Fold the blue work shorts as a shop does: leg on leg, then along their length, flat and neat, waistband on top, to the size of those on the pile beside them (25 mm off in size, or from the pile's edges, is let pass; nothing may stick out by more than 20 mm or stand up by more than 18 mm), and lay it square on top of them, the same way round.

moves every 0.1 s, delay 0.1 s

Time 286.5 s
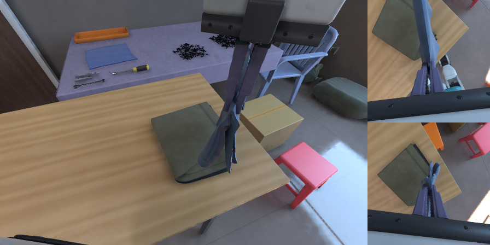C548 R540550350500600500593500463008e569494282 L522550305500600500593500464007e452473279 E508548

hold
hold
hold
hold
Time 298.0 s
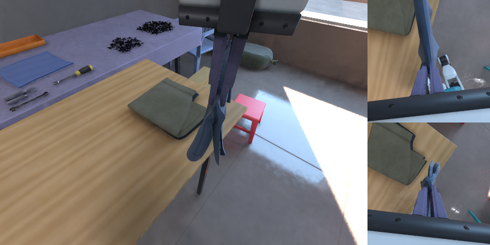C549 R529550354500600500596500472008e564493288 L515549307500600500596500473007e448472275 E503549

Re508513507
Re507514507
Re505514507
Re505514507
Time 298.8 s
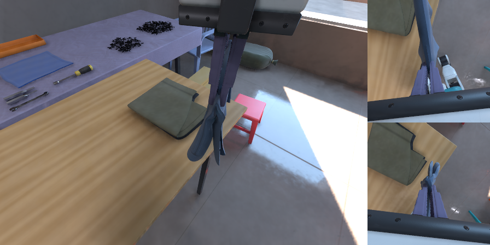C549 R529549354500600500596500472008e569504294 L515549307500600500596500473007e448472275 E503549

R502500500501503501500e504506503 L497500502500503502500
R503500501501505502500 L495500503501505502500
R503500502501506502500 L494499505501506502500
R503499502501506502500 L493499506501507502500
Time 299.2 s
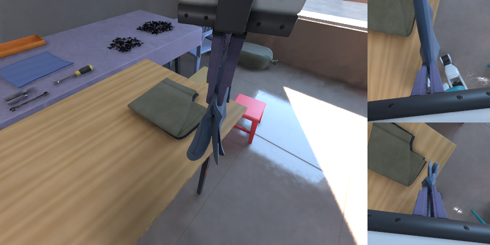C549 R530550354499600501594502467008e571508295 L514550308498600501595502468007e448473275 E503549

R503499501501506503500 L492500506501507503500
R504499502501507503500 L492500507501507503500
R504500503501508503500 L492499508501508503500
R503500503502508503500 L490499509502508504500
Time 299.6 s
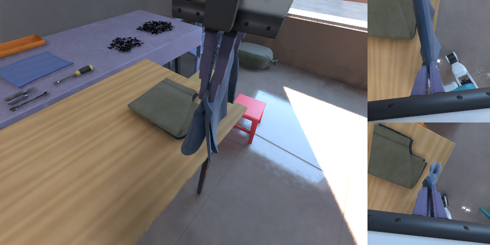C549 R531549355495600503590506458008e574508294 L511550311495600503591506458007e447473276 E503549

R502500503502508503500 L490500509502509504500
R503500503502509503500 L490500510502509504500
R502500504502509503500 L489500512502509504500
R502500504502509503500 L489500513503510503500
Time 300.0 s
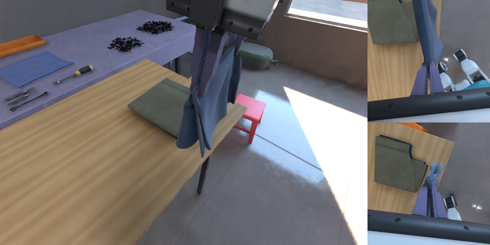C549 R532550356491599506584511447008e578509294 L506550315490599507584512447007e446474278 E503549

R503500504502510503500 L489500514503510503500
R503500504502510503500 L488500515503510504500
R502500505503510503500 L488500516503511504500
R502500504503510503500 L488501517503511504500
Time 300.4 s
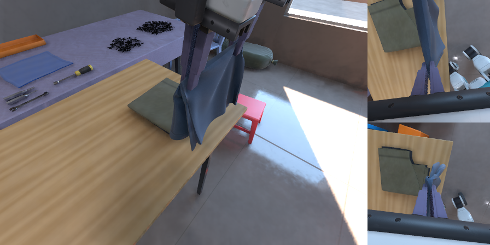C549 R533550358488599510576516437008e582510293 L502550320487598512575517437007e444475279 E503549

R501500504503510503500 L488501518504511504500
R501501505503511503500 L488501519504511504500e494499500
R500501505504511503500 L488501519504511503500e493500500
R500501505504511502500 L488500520504512503500e491501501
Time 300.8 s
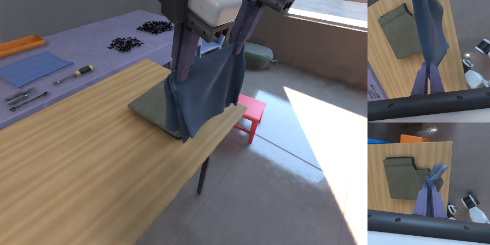C549 R534550360486598517564522427008e586510292 L497550328484597519562525426007e442476280 E503549

R499500504504511502500 L488500521504512503500
R499500505504511502500 L488501522505512503500
R498501505504511502500 L488502522505512503500
R497501505504511502500 L489501523505512502500
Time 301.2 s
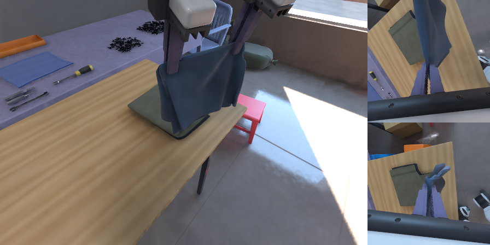C549 R534551362486596526548529417008e589511291 L491551339484594529545533417007e437477281 E503549

R497501505504511502500 L489501524505512502500
R497501505505511501500 L489501524505512502500
R496501505505511501500 L490501524505512502500
R496501505504511501500 L490501525506512502500
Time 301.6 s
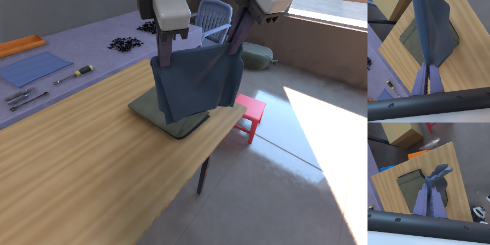C549 R533552364488594533535535413008e590511290 L487552348487592537530540413007e432479283 E503549

R495502505504511500500 L490502525506512501500
R494502505505511500500 L491502525505512501500
R494502505505511500500 L491501525505512501500e487506503
R494502506505510500500 L492501525506512500500e487506502
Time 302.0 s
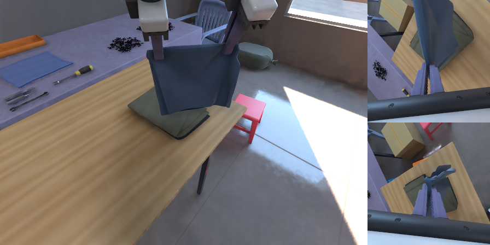C549 R530553367495591542518542411008e589510291 L482553361494588547511547413007e426483286 E503549

R493501506505510499500 L492502525506511500500
R492502505504510499500 L492502525505511500500
R492502505504510499500 L493501525506511500500
R492502506504510499500 L494501525506511500500
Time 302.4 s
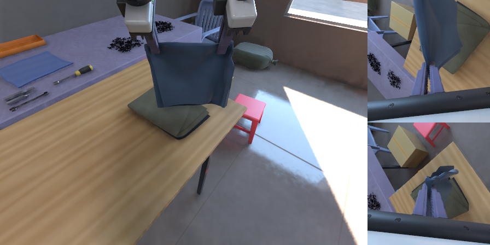C549 R527553369502588548506548412008e584509292 L479554370502585553498553416007e420486287 E503549

R492501506504510499500 L494501524505511499500
R492502506504510498500 L494502523505511499500
R491502506504509498500 L495502523505511499500
R491501505504509498500 L496502523505511499500
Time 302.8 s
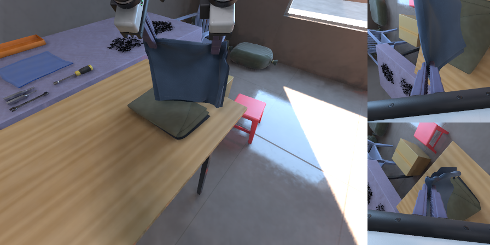C549 R524555372511585552493553415008e576508294 L476554381512580558484560421007e414493290 E503549

R491502506504509498500 L496502522505510499500
R491502506504508498500 L496502521504509499500
R491502506503508498500 L496501520504509498500
R491502506503508498500 L497501520504509498500
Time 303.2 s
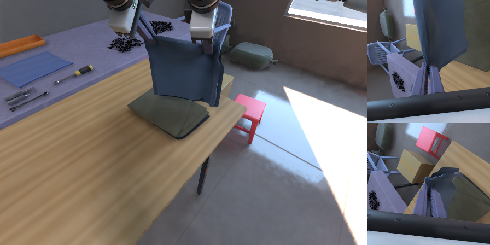C549 R520556374521581554483558420008e566508296 L474556391523576561473565429007e411500293 E503549

R491502506503507498500 L496502519504509498500
R491502505503507498500 L497502518504508498500
R492502505502507497500 L498501517504507499500
R492501505502506497500 L498501516504507499500
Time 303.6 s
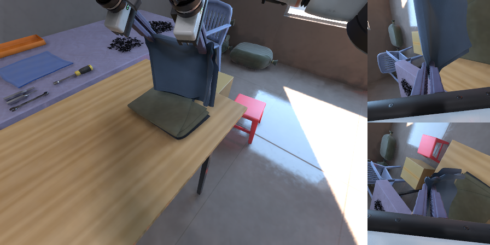C549 R515557377530578555475562425008e555510296 L473557401534572560466569437007e409508297 E503549

R492501505502505498500 L498501515503507498500
R493501505502505498500 L498501514503507498500
R493501505502505498500 L499501513503506499500
R494501503502504499500 L499500510503504499500
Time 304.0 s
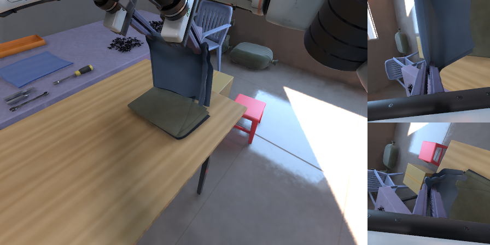C549 R512558380538576553471564429008e544512296 L472558408543569559461573444007e411516300 E503549

hold
L500499501
hold
L500500500
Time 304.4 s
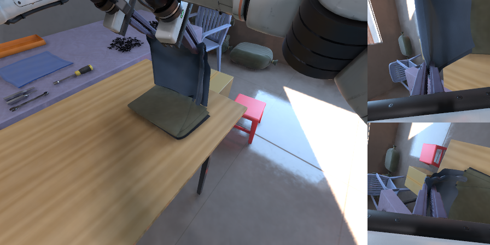C549 R510558381540575553469566431008e539514295 L472558410545567559460574447007e413518301 E503549

hold
hold
hold
hold
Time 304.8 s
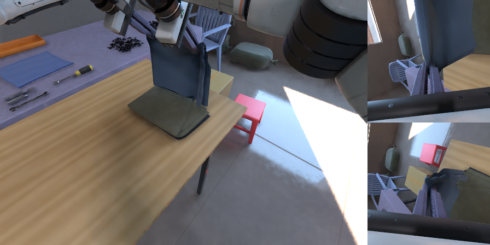C549 R510558381540575553469566431008e539514295 L472558410545567559460574447007e413518301 E503549

hold
hold
hold
hold
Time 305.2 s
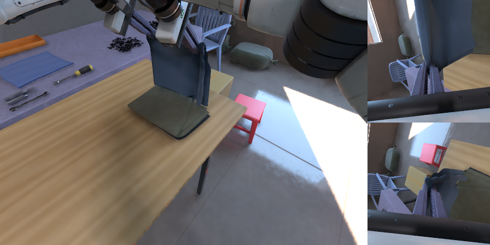C549 R510558381540575553470566431008e539514295 L472558410545567559460574447007e412518301 E503549

hold
hold
hold
hold
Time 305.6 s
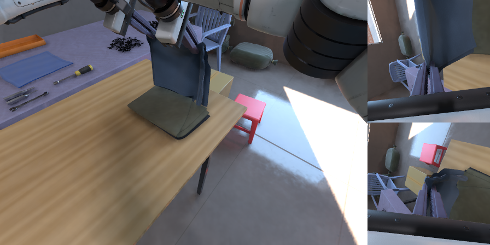C549 R510558381540575553469566431008e539514295 L472558410545567559460574447007e412518301 E503549

hold
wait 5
R505499506503501498500 L505499506503500499500
R510499513505501496500 L510499513505500497500
R512499516505500496500 L512500517505500496500
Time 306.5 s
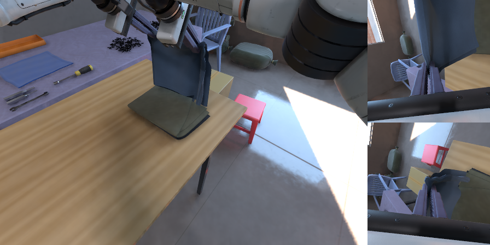C549 R511558382541573554470567432008e539514295 L473558411546566560460575448007e413519302 E503549

R513499517506500495500 L513499518506500496500
R514499517507500495500 L513498517507500495500
R513499517508500495500 L513499517508500495500
R512499516508500494500 L512499517508500495500
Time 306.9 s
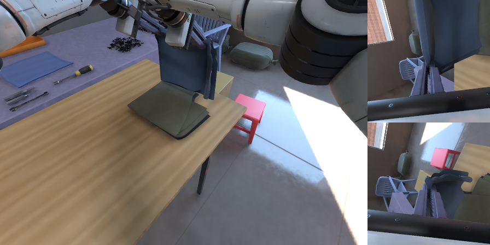C549 R518558390547564561476576440008e539516296 L479558420550556566466583455007e419524304 E503549

R511500515507500494500 L511499516507500495500
R510501514506500495500 L511501515506500495500
R511502514506500496500 L511502514506500496500
R510504512506500496500 L510503512506500496500
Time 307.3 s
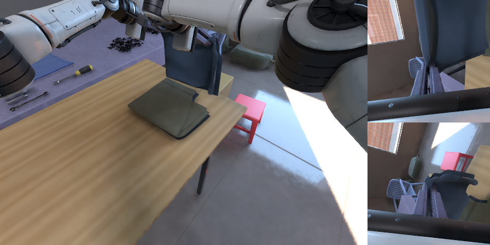C549 R522558396551555566481582447008e538519296 L483558426554547570471588462007e426530307 E503549

R508505510505500496500 L507505510506500496500
R503507505504499497500 L503508506504499497500
R500509501e506513504 L500509502503499498500
R499511497e506516505 L498511498501500500500
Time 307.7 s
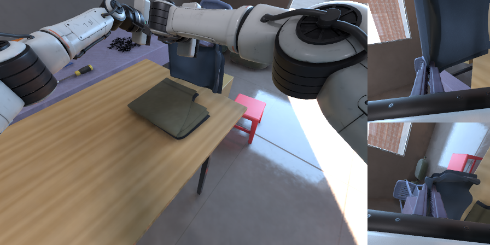C549 R525561400554546570487587453008e539523297 L487561430556539573476592469007e432536307 E503549

R498515495499501501500e505515502 L497514496
R496514494e503514501 L495514494499500501500
R495512493499500501500e503511502 L494512492499500501500
R493508491497500502500e502507501 L493508491497500502500
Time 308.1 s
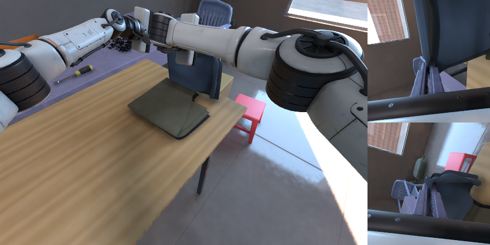C549 R524567399554548570485586452008e541529298 L485567428556540573476592468007e427538307 E503549

R492505489495500503500e501501500 L492506489495500503500
R490505486495500504500 L490503487495500504500
R488504485495500504500 L488504485495500504500
R488503484495500504500 L488503484495500504500e482483494
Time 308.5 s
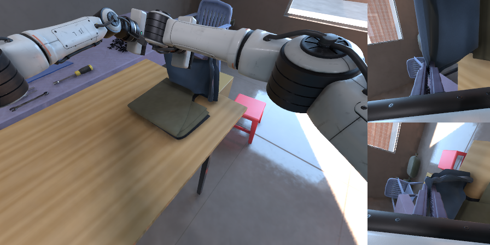C549 R520570393550556566481582446008e542530299 L481570423553548570471588462007e420535305 E503549

R488502483495500504500 L488503483495500504500
R489502484495501504500 L488503484495500504500
R489503485495501504500 L488503485495500504500
R490504486495500503500 L489503487495500504500
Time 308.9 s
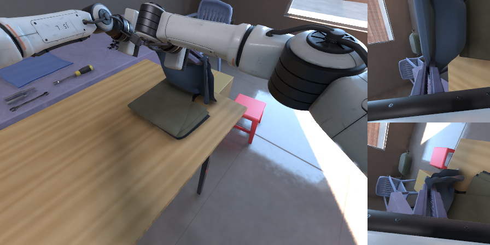C549 R514572386547563561476576440008e542529299 L476572416550556566466583455007e412529303 E503549

R491504487495500503500 L491503487495501504500
R491503488495500503500 L491504488496501503500
R491503488496500503500e500503500 L490504488496500503500
R492503488496500503500e499505501 L491503489496500503500
